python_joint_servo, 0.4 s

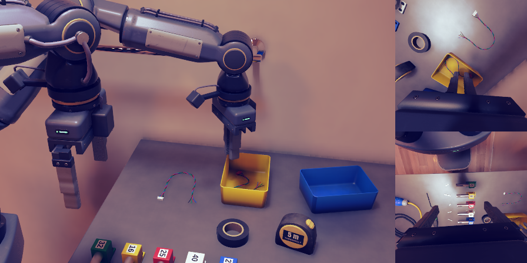R joints -60 33 -17 78 -5 84 46, 370 73 232, 0 0 -100, 0 100 0, 110. L joints 18 38 12 63 -28 77 27, 569 371 103, 1 1 -100, -50 86 0, 13. Torso joints 514. Camera 610 -456 629, -12 86 -50, 99 14 0
right.servo_j([-1.050, 0.571, -0.298, 1.368, -0.088, 1.473, 0.797])
right.gripper.move(0.110)
left.servo_j([0.310, 0.668, 0.207, 1.093, -0.491, 1.349, 0.474])
left.gripper.move(0.013)
torso.move(0.514)

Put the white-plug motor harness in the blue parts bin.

right.servo_j([-1.049, 0.572, -0.298, 1.367, -0.088, 1.473, 0.796])
left.servo_j([0.414, 0.506, 0.254, 1.316, -0.509, 1.287, 0.146])
left.gripper.move(0.022)
